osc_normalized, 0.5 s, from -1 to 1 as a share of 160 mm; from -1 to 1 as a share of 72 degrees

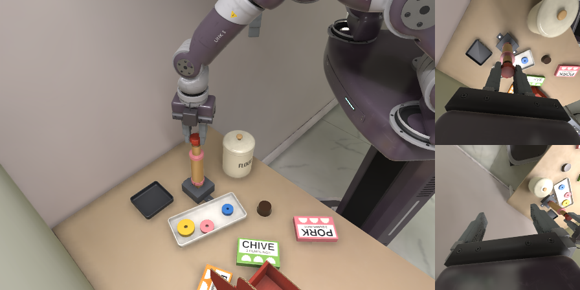R 333 -246 406, 0 0 -100, 0 100 0, 94. L 500 28 235, 0 0 -100, -97 24 0, 28. Base. Camera 488 588 783, -5 -69 -72, -100 6 1

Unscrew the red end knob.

[0.000, 0.000, 0.000, 0.000, 0.000, 0.000, -1.00, 0.000, 0.000, 0.000, -0.002, -0.002, 0.787, 0.56, 0.000, 0.000, 0.000]
